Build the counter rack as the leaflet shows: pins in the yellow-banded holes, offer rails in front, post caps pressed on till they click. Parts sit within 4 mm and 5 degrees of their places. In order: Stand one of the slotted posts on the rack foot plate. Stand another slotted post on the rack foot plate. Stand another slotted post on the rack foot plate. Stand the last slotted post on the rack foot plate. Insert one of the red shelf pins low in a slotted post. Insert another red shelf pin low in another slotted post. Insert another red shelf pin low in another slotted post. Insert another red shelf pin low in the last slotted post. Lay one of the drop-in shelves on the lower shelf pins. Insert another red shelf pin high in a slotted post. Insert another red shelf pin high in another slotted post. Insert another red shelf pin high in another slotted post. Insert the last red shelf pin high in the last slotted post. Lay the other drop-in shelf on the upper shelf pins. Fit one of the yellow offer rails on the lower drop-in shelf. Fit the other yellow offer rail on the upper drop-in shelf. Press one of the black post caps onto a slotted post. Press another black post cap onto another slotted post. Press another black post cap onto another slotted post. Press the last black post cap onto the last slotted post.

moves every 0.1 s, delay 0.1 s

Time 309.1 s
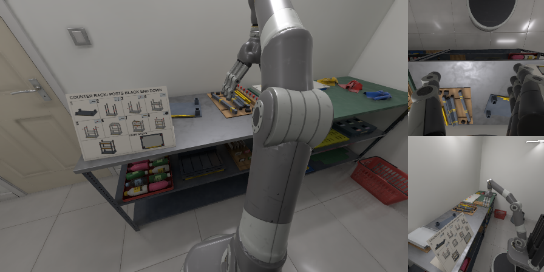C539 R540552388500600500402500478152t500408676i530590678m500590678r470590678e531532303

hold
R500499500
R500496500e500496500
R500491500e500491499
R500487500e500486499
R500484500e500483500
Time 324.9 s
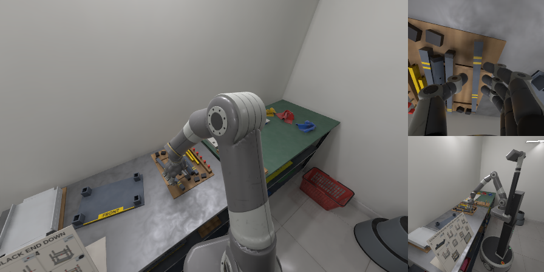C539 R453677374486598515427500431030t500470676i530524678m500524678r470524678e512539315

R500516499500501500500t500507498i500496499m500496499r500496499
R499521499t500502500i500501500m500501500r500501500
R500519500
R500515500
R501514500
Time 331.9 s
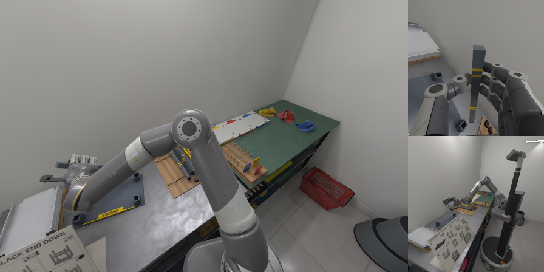C539 R354623349431530566535434567014t500480675i530518678m500518678r470518678e487557328

R484489493495512512500
R485489494494513512500
R486490494494513512500
R487491493494512513500
R489492494494512513500
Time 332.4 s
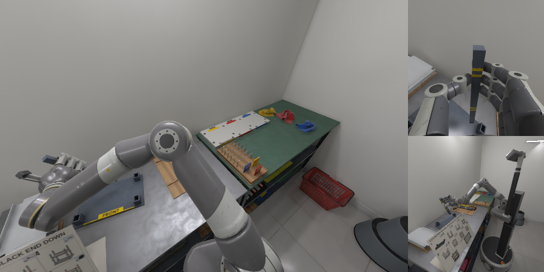C539 R346616346442524578564454561014t500480675i530518678m500518678r470518678e472563322

R490492495494513512500i500487495r500488495
R491493494494512512500e477514487
R491494494494512512500
R491496495494512512500
R490497495494512512500
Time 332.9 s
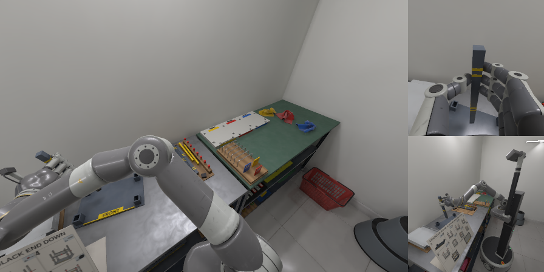C539 R340613343456522587585479548014t500480675i530518678m500518678r470518678e460570315

R491501494494511512500
R493505496496509509500
R496509497497506506500
R498507499
hold
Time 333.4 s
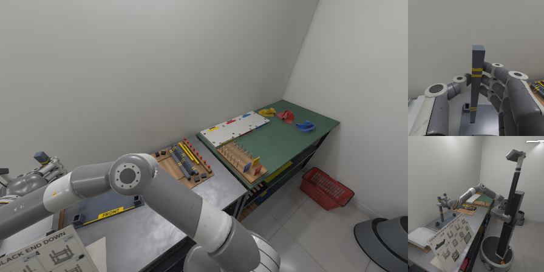C539 R336615341469524592595500532014t500480675i530518678m500518678r470518678e450577307

hold
R501499499
hold
hold
hold
R501499500
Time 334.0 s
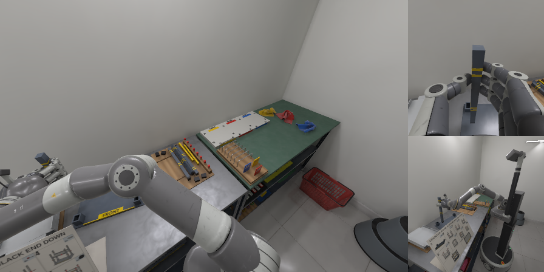C539 R336615341469524592595501532014t500480675i530518678m500518678r470518678e449578307

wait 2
R491500509500501500500
R482501519
R477503524501501500500
R477503525
R481505520501500500500
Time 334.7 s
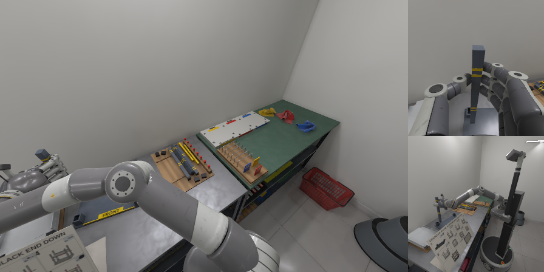C539 R329616348471524593595500530014t500480675i530518678m500518678r470518678e445584305

R485509516
R491512509501499500500
R497513503t500518493i500487495
R500512501
R501511501
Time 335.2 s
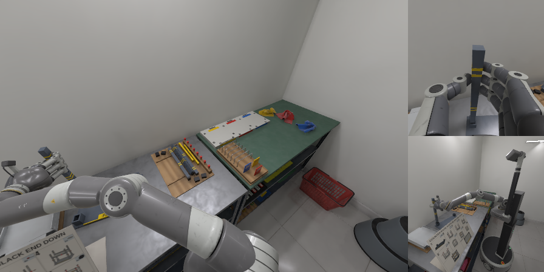C539 R322622355471523593595499530014t500480675i530518678m500518678r470518678e440594302

R500507500
hold
hold
hold
R501507500
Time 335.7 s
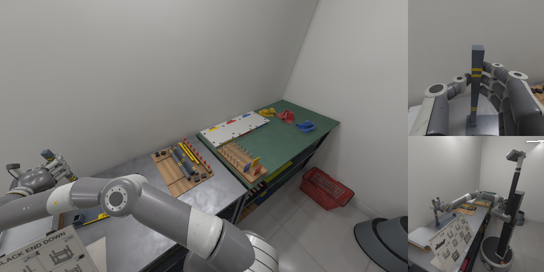C539 R322625355471523593595499530014t500480675i530517678m500518678r470518678e440595302

R501514500
R500517500e498511503
R500514500
R500508500
R501501500
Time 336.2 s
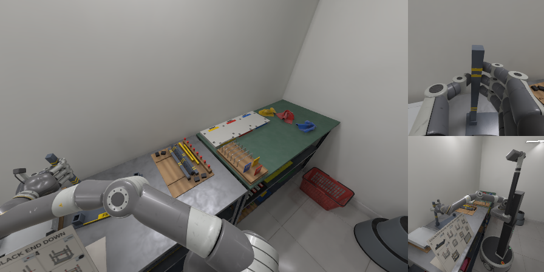C539 R322632355471523593595499530014t500480675i530517678m500518678r470518678e439598303

hold
R500501500
Rt500514495i500490497m500492498r500491497
R500501500t500505498i500497499m500497499r500497499
Rt500499500i500501500m500501500r500501500
Rt500498500i500502500m500502500r500502500
Rt500497500i500503500m500503500r500503500
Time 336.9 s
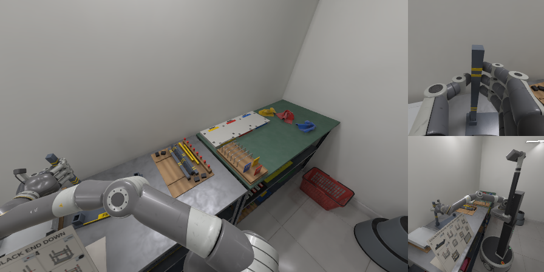C539 R322632355471523593595500530017t500478675i530519678m500519678r470519678e439598303

Rt500496500i500504500m500504500r500504500
Rt500495500i500506500m500505500r500505500
hold
hold
hold
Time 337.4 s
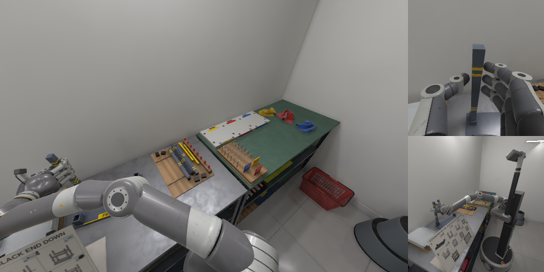C539 R322632355471523593595500530028t500473676i530525678m500524678r470525678e439598303

Rm500501500
hold
R501499499
R503498492
R505496485
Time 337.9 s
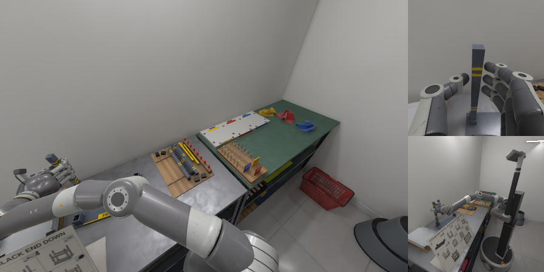C539 R323632355471523593595500530029t500473676i530526678m500525678r470525678e439598303

R506495483
R505496486
R503498492
hold
hold
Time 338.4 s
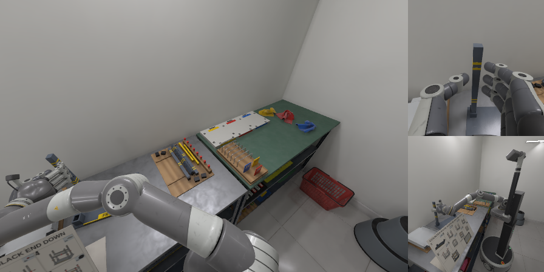C539 R325630348470523593595500530030t500473676i530526678m500526678r470525678e440595303

hold
R511504499497502497500i500499500
R523509499494504494500t500503499i500497499m500498499r500498499
R535516510490506491500t500499500i500499500m500499500r500501500
R543524522486509488500t500502500i500498500m500499500r500499500
R546528529485510486500t500504499i500498499m500498500r500498500e516496527
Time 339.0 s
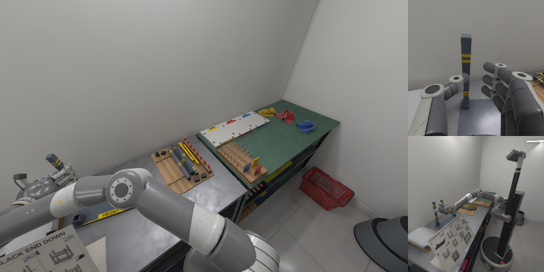C539 R334635349477533592596494526028t500473675i530524678m500524678r470524678e443591308

R546529530484509486500e517500529
R547529531483508486500t500499500i500501500m500501500r500501500e521500531
R549527532482507487500t500497501m500501500e523499532
R550526532481505488500e527498534
R550525531480503488500e531501535
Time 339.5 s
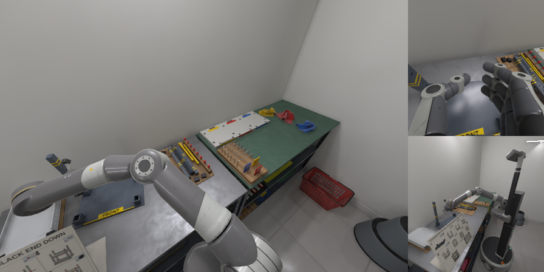C539 R360651365501561579596477516026t500475675i530523678m500524678r470524678e455589324

R551523531479501489500e536502536
R552522532479500491500e540504536
R553521533479499493500e543507536
R552520534480498495500e544510534
R551519536481497497500e546514532
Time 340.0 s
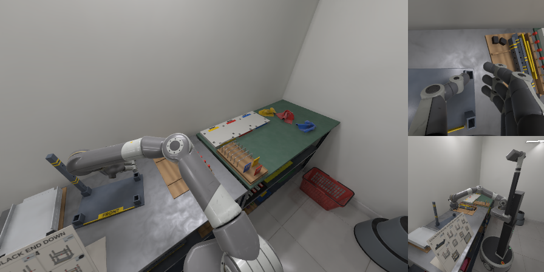C539 R388664381515584552591468527027t500473676i530524678m500524678r470525678e475590344

R551519538482497499500e547517529
R551517539484497501500e549519526
R550514538485496503500
R552510536485495504500
R555505533486494505500e554517514
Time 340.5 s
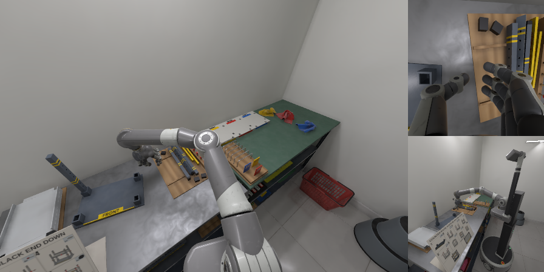C539 R415674400512596523588479542028t500473676i530524678m500524678r470525678e502599359

R557501529487493506500e554517511
R554501524489493506500e548515507
R540506516492495504500e534514503
R524512509495497502500
R510509504
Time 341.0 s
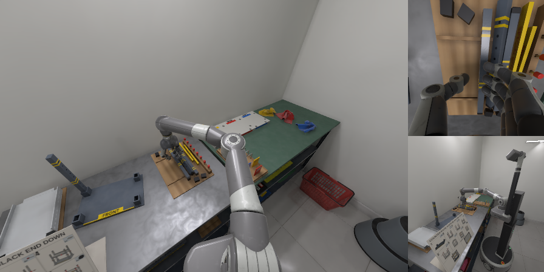C539 R443676414501600502583498555028t500473676i530524678m500524678r470525678e528607363

R503503501499500500500
hold
hold
hold
hold
R500508500
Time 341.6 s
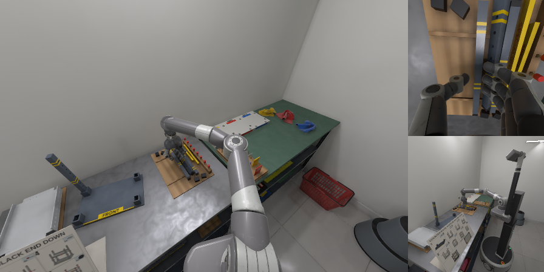C539 R446678415500600500583500556028t500473676i530524678m500524678r470525678e531609364

R500516501
R500518501
R500515500
R496509496
R492505494501500500500
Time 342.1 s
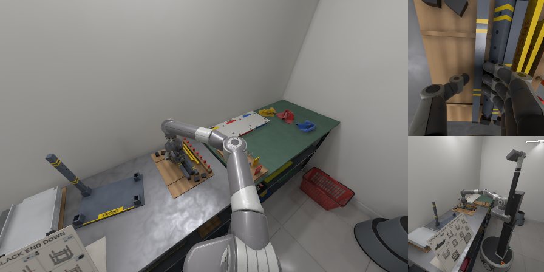C539 R446685415500600500583500556028t500473676i530524678m500524678r470525678e530613364

R494506496r500499500
R499509499e500509501
hold
R501502501
hold
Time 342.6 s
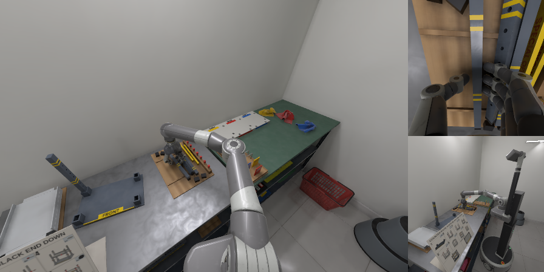C539 R444689414500600501583500556028t500473676i530524678m500524678r470525678e529615364

R500500500t500504500i500496500m500497500r500496500
Ri500495500m500496500
Rt500504500i500495500m500496500r500496500
Rt500504500i500495500m500496500r500501500
Rt500504500i500495500m500496500
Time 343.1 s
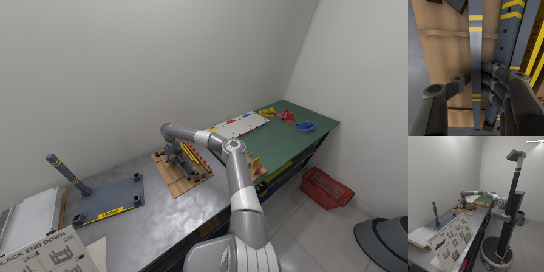C539 R444689414500600501583499556021t500477676i530520678m500521678r470522678e530615364

Rt500504500i500495500m500496500
Rt500502499i500498499m500499499r500498499
Rt500510496i500495498m500495498r500493498
Rt500518492i500491496m500491496r500489497
Rt500520491i500489496m500489496r500489497
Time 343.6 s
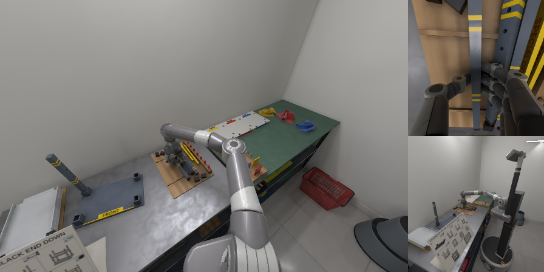C539 R444689414500600501583499556016t500480675i530517678m500519678r470521677e530615364

Ri500489496m500489496
Rt500519492
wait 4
R500498500
R500493500
R500487500
R500485500
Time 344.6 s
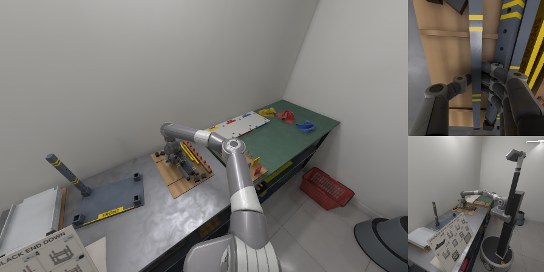C539 R444688414500600501583500556014t500481675i530517678m500519677r470520677e530615364

R500487500
R500492500
hold
hold
hold
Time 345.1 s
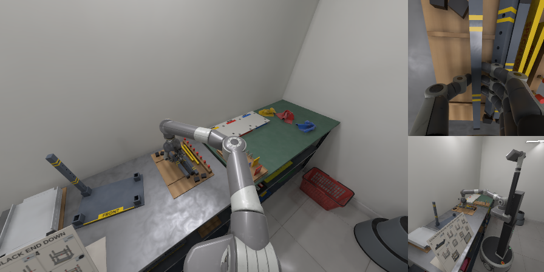C539 R444683414500600501583500556014t500481675i530517678m500519677r470520677e530611364

hold
R494488497502502499500
R486476494505503498500
R475473490510505497500e484478496
R468479487513507497500
R465482485515508497500
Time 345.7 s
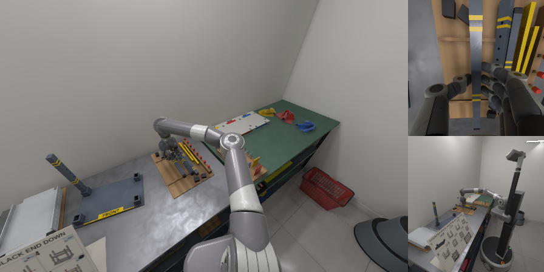C539 R438675412503600509585493552014t500481675i530517678m500519677r470520677e525605363

R466481483516507497500
R466478480517505498500e471476490
R467476479517504499500e472476488
R468473476518503501500e473473485
R469469473519502502500e474471482
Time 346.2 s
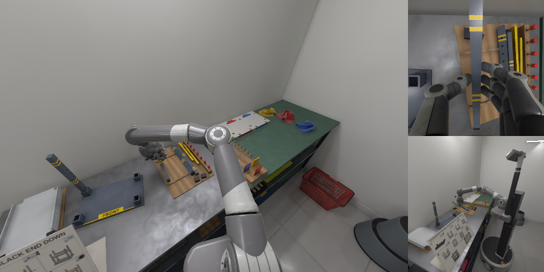C539 R419665403510592538590476536014t500481675i530517678m500519677r470520677e509591358

R470468472519501502500e473473481
R471470473518501503500
R471473473518501505500r500489496
R473476474517501506500e475482479
R475480475516501508500e478487482
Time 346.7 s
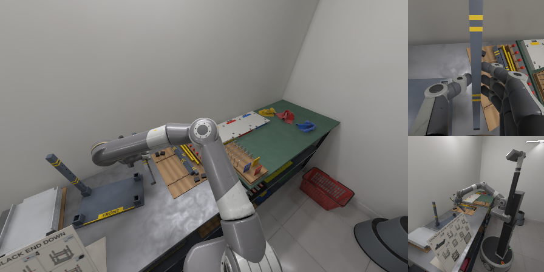C539 R402648389506574567593471523014t500481675i530517678m500519677r470520677e495576347

R477484477515500509500e480489483
R482486479515499510500e484489485
R486487480515498511500e488490486
R490489481514497511500e492491488
R493490482514496511500e494491490
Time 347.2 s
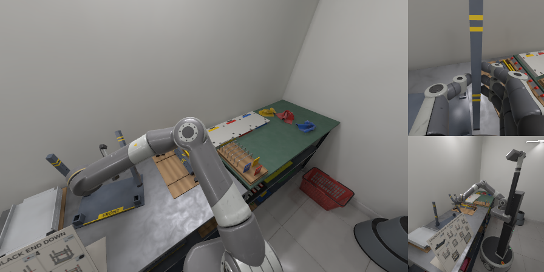C539 R391639377495551586597482517014t500481675i530517678m500519677r470520677e485570338

R496491483514495511500e495492491
R499491484514494511500e496493492
R500493486514494510500e495496492
R500495487513494510500e492498493
R500499488512494509500e490501494
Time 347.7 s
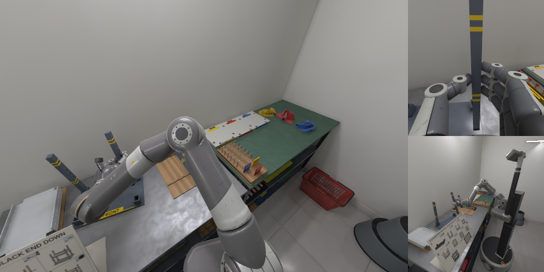C539 R388633368478523595597497524014t500481675i530517678m500519677r470520677e482566333

R501502489511495508500e488505496
R501508492508497506500
R500511495505498504500
R500507497
hold
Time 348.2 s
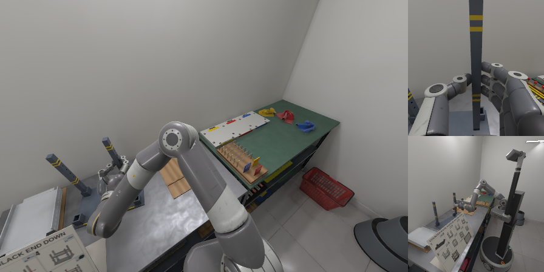C539 R388635363468503595595506532014t500481675i530517678m500519677r470520677e476569332

hold
hold
R500501513
R500501526501500500500
R501501533e510507512
